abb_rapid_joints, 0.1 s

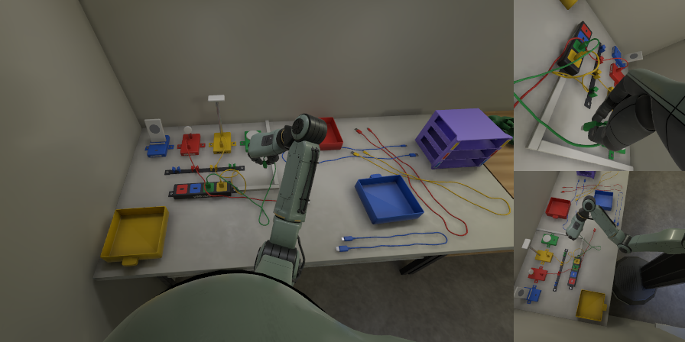R joints 34 28 103 41 -108 -82, 617 -206 89, 32 -18 -93, 48 88 0, 1, tips 18 41 149, 22 68 151, 8 54 75, -14 52 67. Torso joints 547. Base. Head -17 51. Camera 103 -22 720, 59 -18 -78, -29 -96 0
MoveAbsJ [33.8,27.7,102.7,40.9,-107.8,-81.7], vmax, fine, tool0;
g_MoveTo 0.8;
Set_thumb [18.5,40.9,149.0];
Set_index [22.4,67.8,151.0];
Set_middle [8.5,53.8,75.5];
Set_ring [-13.6,52.2,67.2];
Set_torso [546.5];
Set_base [0.0,0.0,0.0];
Set_head [-17.1,51.5];

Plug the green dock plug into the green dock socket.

MoveAbsJ [31.7,34.0,90.7,41.9,-106.5,-86.0], vmax, fine, tool0;
g_MoveTo 0.0;
Set_thumb [20.9,58.1,143.7];
Set_index [24.8,50.5,144.9];
Set_middle [8.4,53.8,75.4];
Set_ring [-13.6,52.2,67.1];
Set_base [0.1,0.0,0.0];
Set_head [-16.9,51.5];
